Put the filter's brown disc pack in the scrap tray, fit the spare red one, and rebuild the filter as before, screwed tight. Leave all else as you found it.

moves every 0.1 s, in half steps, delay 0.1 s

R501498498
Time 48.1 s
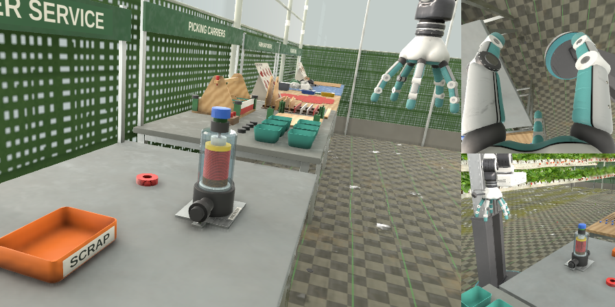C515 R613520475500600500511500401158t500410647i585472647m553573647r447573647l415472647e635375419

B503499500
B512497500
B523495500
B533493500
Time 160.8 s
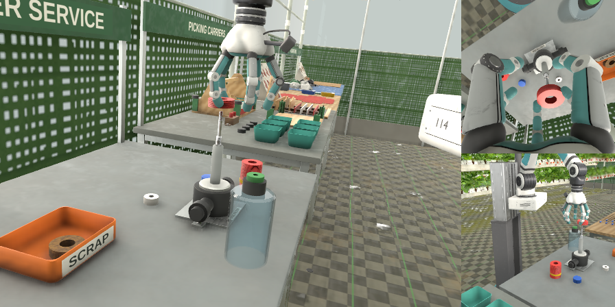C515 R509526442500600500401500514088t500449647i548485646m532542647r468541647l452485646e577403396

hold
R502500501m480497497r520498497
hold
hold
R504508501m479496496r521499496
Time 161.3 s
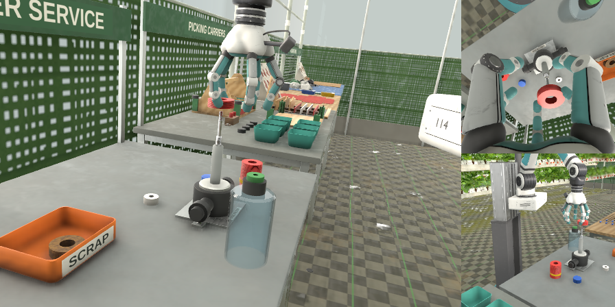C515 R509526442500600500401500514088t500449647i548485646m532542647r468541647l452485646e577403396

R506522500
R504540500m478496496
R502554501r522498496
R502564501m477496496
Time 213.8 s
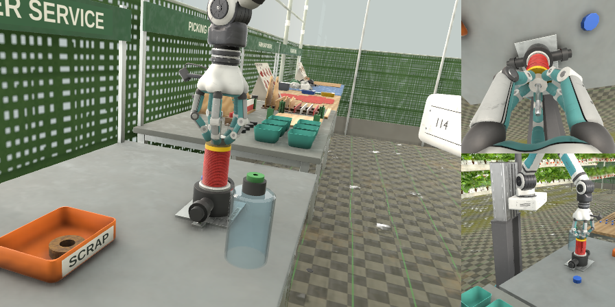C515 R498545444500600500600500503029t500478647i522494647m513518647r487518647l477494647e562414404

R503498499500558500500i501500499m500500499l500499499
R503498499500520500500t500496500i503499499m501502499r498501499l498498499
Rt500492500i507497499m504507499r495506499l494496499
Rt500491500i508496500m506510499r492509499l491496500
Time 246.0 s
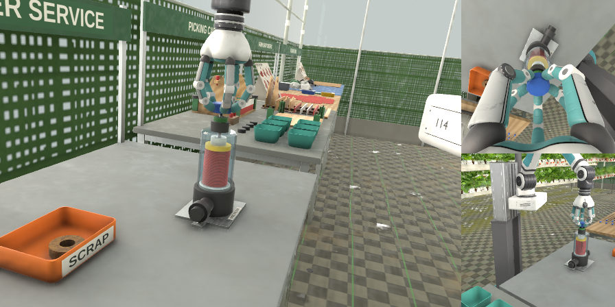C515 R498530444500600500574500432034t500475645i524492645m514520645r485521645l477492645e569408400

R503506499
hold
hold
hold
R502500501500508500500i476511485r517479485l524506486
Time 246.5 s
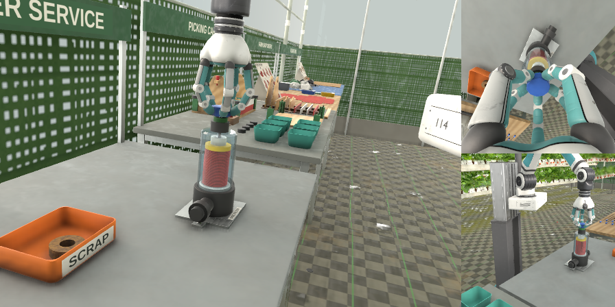C515 R498531444500600500574500432034t500475645i523492645m514520645r485521645l476492645e569409400

R502500501500544500500
R502500501500582500500
R502500501500600500500
R502500501500604500500
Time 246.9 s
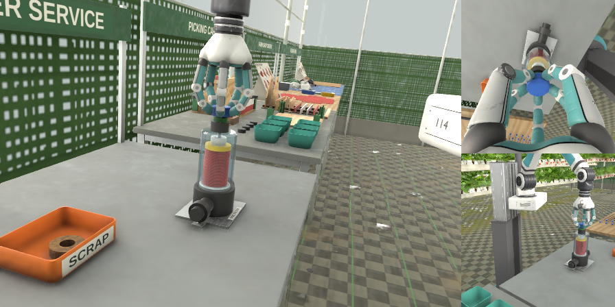C515 R498531444500600500548500412034t500476645i524492645m514520645r485521645l477492645e568409400

R503500499500604500500
R503500499500604500500
R502500501500604500500
R502500501500604500500
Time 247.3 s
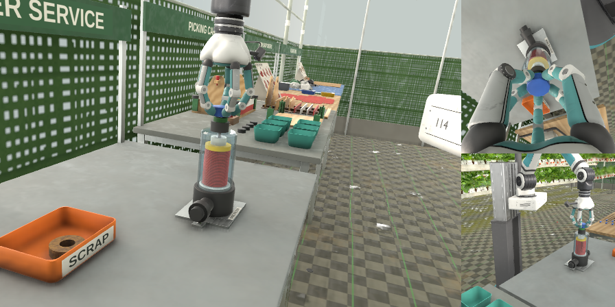C515 R498531444500600500471500404034t500476645i524492645m514520645r485521645l477492645e569409400

R502500501500604500500
R502500501500604500500
R502500501500604500500
R502500501500604500500
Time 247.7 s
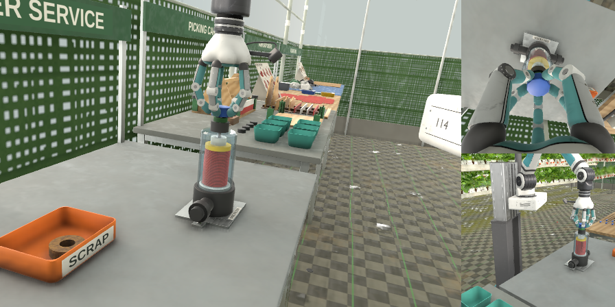C515 R498531444500600500411500454034t500476645i524492645m514520645r485521645l477493645e569409400

R502500501500604500500
R502500501500604500500
R502500501500604500500
R502500501500604500500
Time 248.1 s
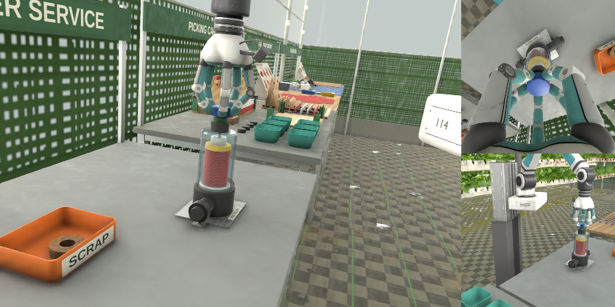C515 R498531444500600500405500532034t500475645i524492645m514520645r485521645l477493645e569409400

R502500501499604502500
R502502501499604502500
R502500501500604500500
R502500501500604500500
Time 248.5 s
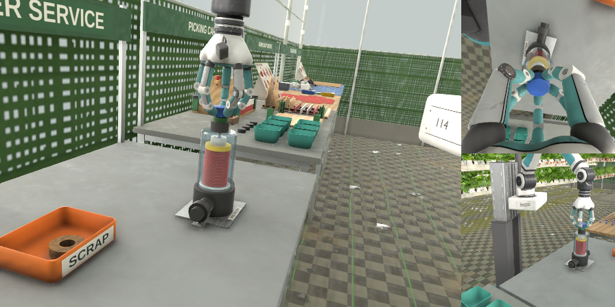C515 R498531444500600500457500590034t500475645i524492645m514520645r485521645l477492645e569409400

R502502501500604500500
R502500501499604502500
R502500501499604502500
R502502501500604500500
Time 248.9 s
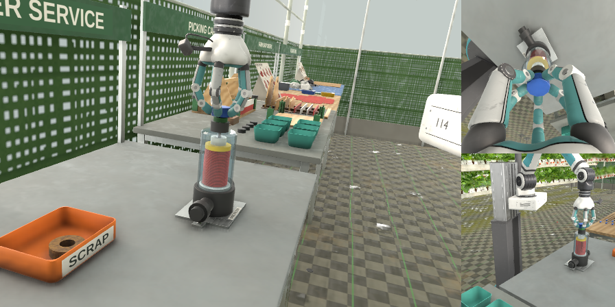C515 R498531444500600500534500594034t500475645i524492645m514520645r485521645l477492645e568409400

R502502501500602500500t499515492i479510487m487482488r514481488l521505488
R502502501500602500500t500506497i491504496m494492496r506492496l509502496
R502502501499604502500t500499500i500500501m500500501r501500500l500500501
R502502501499604502500i501500500m501500500r500501500l499500500
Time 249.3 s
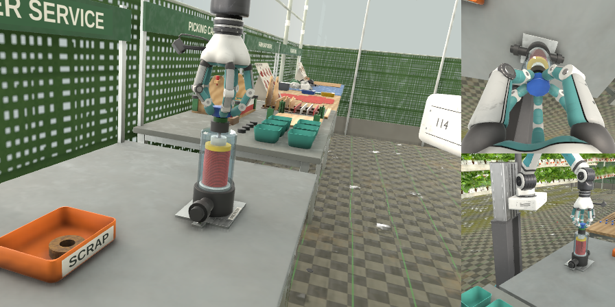C515 R498531444500600500591500542035t500475645i524492645m514520645r484521645l476492645e568409400

R502502501500604500500m501500500
R502502501500576500500t500500499i501500499m500501499r500500499l500500499
R503500499500534500500t500498500i502500500m501502500r499501500l499499500
Rt500493500i507498500m504506500r496505500l494497500
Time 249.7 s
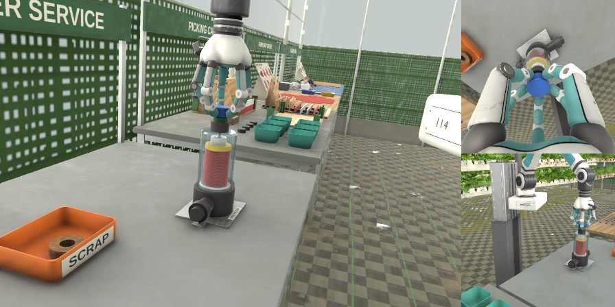C515 R498531444500600500596500472038t500474645i525491645m516522646r484523646l474493645e568409400

Rt500491502i509498501m505507501r495506501l491496501
Rt500493501l493497501
R502498501i504499501
hold
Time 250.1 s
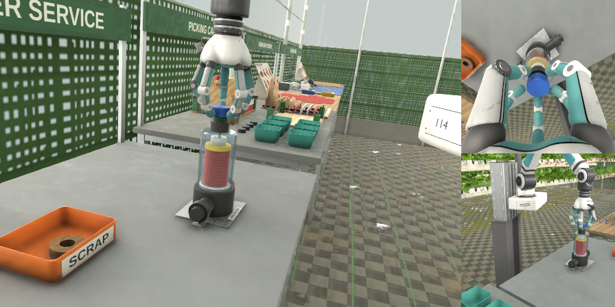C515 R498532444500600500595500469051t500466646i532489646m519527646r480528646l468490646e568409400

R502498501500502500500
R503498499500476500500
R503498499500432500500
R503498499500406500500
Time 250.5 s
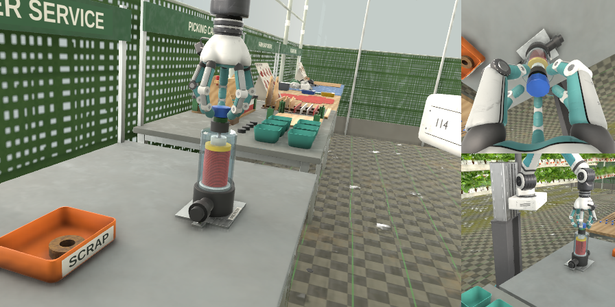C515 R498532444500600500597500476055t500464646i534489646m521529646r479529646l466489646e568409400

R503498499500400500500
R502498501499398502500
R502496501499398502500
R503496499500398500500
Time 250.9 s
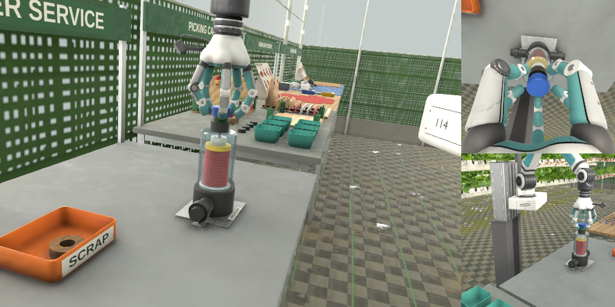C515 R498532444500600500588500548055t500464646i534489646m521529646r479529646l466489646e568409400

R503498499500398500500
R502498501500398500500
R502496501500398500500
R503496499500398500500
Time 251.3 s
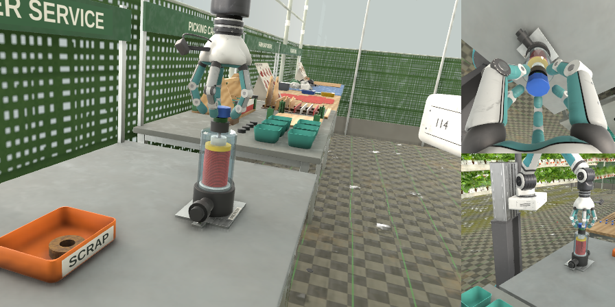C515 R498531444500600500528500596055t500464646i534489646m521529646r479529646l466489646e568409400

R503498499500398500500
R503498499500398500500
R502498501500400500500
R502496501500400500500
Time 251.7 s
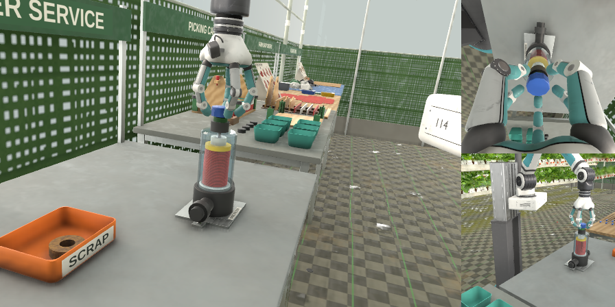C515 R498531444500600500452500588055t500464646i534489646m521529646r479529646l466489646e568409400

R503498499500398500500
R503498499499398502500
R503498499499398502500
R502496501502398501500
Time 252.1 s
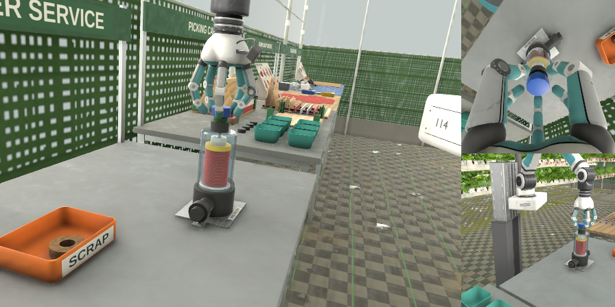C515 R498531444500600500404500528055t500464646i534489646m521529646r479529646l466489646e569409400

R502496501502398501500
R503496499500398500500
R503498499500398500500
R502498501500398500500
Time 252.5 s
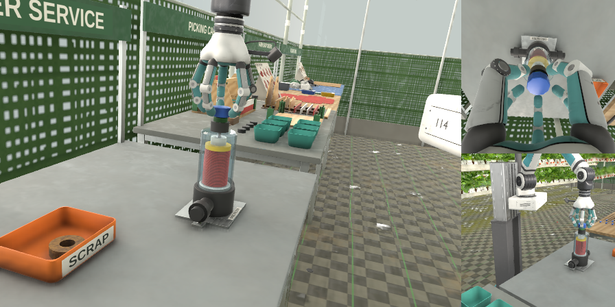C515 R498531444500600500412500452055t500464646i534489646m521529646r479529646l466489646e569408400

R502498501500400500500
R503496499502400501500
R503496499502398501500t500499500
R503498499500398500500t500502500i497501500m498497500r502497500l503501500
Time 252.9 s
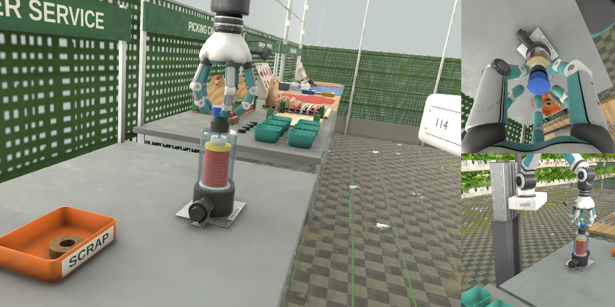C515 R498530444500600500471500404055t500464646i534489646m521529646r479529646l466489646e569408400

R502498501500398500500t500506500i493502500m496494500r504494500l507502500
R502498501500398500500t500510500i490503500m494492500r506492500l510503500
R503496499500398500500t500511500i489504500m493491500r507491500l511504500
R503496499500426500500t500510500i493502500m497496500r504495500l505502500
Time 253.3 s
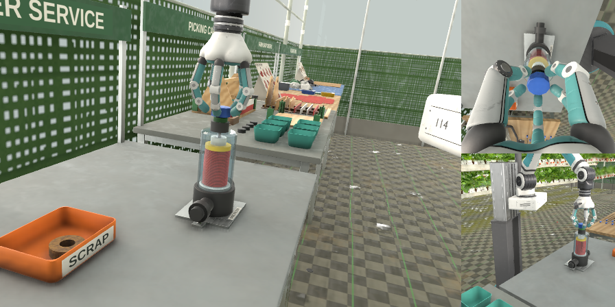C515 R498530444500600500547500412045t500469646i529490647m518524647r482525647l471490647e569408400

Rt500499500i499500499m500498499r501499499l501501499
R503498499499524502500t500507496i488504493m493488493r508489493l513505493
R504500500499572502500t500515491i477507487m486479486r514480486l523508486
R502498501500596500500t500521488i471510482m481475481r517475482l529509482
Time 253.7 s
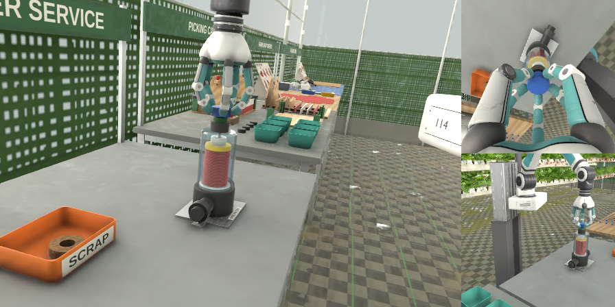C515 R498530444500600500567500426038t500473647i526491647m516522647r484522647l475492647e569408400

R502496501500602500500t500520489i473510483m482476482r516476483
R502494501500604500500t500519490m483477483
R503492499500604500500i474510484
R503492499500604500500r515476484
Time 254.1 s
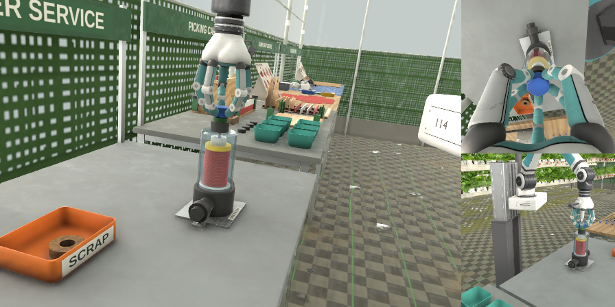C515 R498531444500600500497500400034t500475645i523492646m515520646r486521645l476493646e569408400

R502492501500604500500
R502492501500604500500
R502492501500604500500
R502492501500604500500
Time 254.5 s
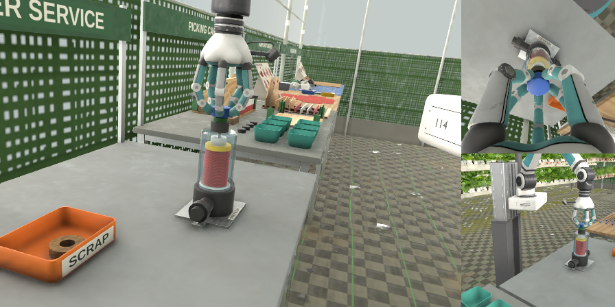C515 R498531444500600500426500432035t500475645i523492646m515520646r486521645l476493646e569408400

R502492501500604500500
R502492501500604500500m482477483l528507483
R502492501499604502500
R502492501499604502500
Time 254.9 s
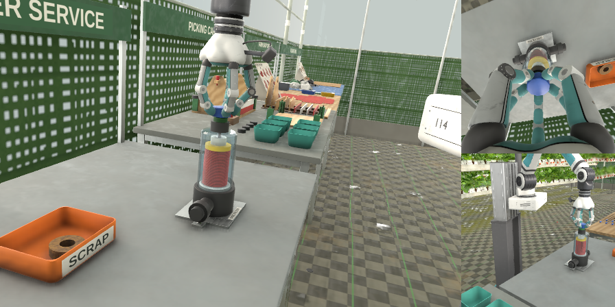C515 R498531444500600500400500506034t500475645i523492646m515520646r486521645l476493646e569408400

R502492501500604500500
R502492501500604500500
R502492501499604502500
R502492501499604502500
